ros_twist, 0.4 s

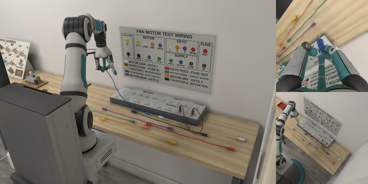R 606 278 238, 2 -1 -100, 100 -5 2, 0, tips 0 -5 133, 9 -3 147, 6 5 134, -5 5 134, -110 -36 130. Base. Camera -489 -626 814, 75 47 -46, 50 -86 -5

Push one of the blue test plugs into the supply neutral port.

twist: {linear: {x: -0.029, y: -0.194, z: 0.175}, angular: {x: -0.03, y: -0.03, z: -0.07}}
gripper: {position: 0.007}
thumb: {thumb_x: 0.000, thumb_y: 0.000, thumb_z: 0.000}
index: {index_x: 0.000, index_y: 0.000, index_z: 0.000}
middle: {middle_x: 0.000, middle_y: 0.000, middle_z: 0.000}
ring: {ring_x: 0.000, ring_y: 0.000, ring_z: 0.000}
little: {little_x: 0.000, little_y: 0.000, little_z: 0.000}
cmd_vel: {linear: {x: 0.000, y: 0.000}, angular: {z: 0.000}}
